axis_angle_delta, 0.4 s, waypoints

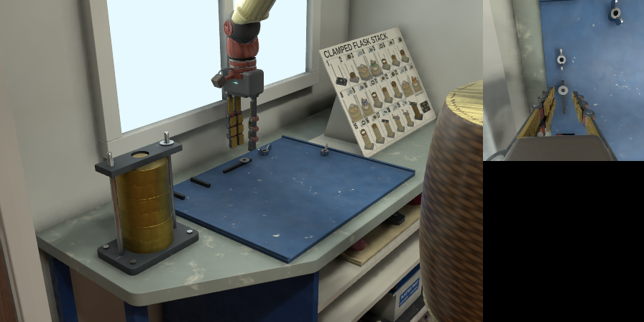R 765 -87 74, 0 1 -100, -100 -8 0, 38. Base. Camera -200 819 568, 68 -63 -38, -69 -73 -3

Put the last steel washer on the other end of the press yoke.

position: 0.1 0.1 -3.7; rotation: -0.68 -0.73 0.08 0.5
base: 0.0 0.0 0.0
